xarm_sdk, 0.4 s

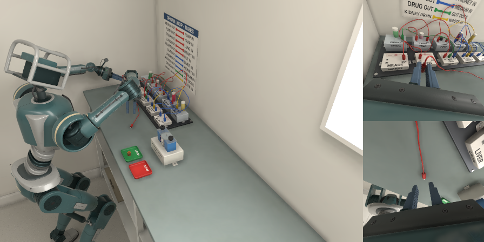R 457 -93 90, -28 -22 -93, 61 -79 0, 28. L 649 250 122, 69 -59 -42, -64 -77 1, 13. Base. Camera -404 -1265 973, 62 56 -55, 68 -73 2
right.set_servo_cartesian([457.2, -92.5, 89.7, 179.8, 20.9, 37.5])
right.set_gripper_position(213)
left.set_servo_cartesian([649.3, 249.7, 122.4, 179.1, -65.0, -39.3])
left.set_gripper_position(97)
base.move(0.0, 0.0, 0.0)

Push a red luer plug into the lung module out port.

right.set_servo_cartesian([445.4, -105.2, 60.8, 179.8, 21.0, 32.0])
left.set_servo_cartesian([649.4, 249.9, 122.3, 179.2, -65.0, -39.3])
left.set_gripper_position(4)
